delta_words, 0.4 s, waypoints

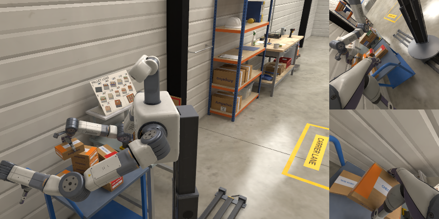R -618 930 1482, 9 99 7, -72 1 69, 96, tips 15 -15 121, 21 112 120, 4 109 124, -12 109 120, -28 104 102. L -598 873 984, -11 99 6, -59 -2 -81, 96, tips 15 28 114, 21 -121 114, 4 -122 115, -13 -122 112, -28 -118 91. Base. Camera 1202, 0 41 91, 100 1 0

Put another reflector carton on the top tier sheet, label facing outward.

R right 73 up 32 away 86 cw 12t496515503i500488504m500489501r501493502l500500500 L right 0 tipaway 0t500499500i500500500m500500500r500500500l500500500 B500500500
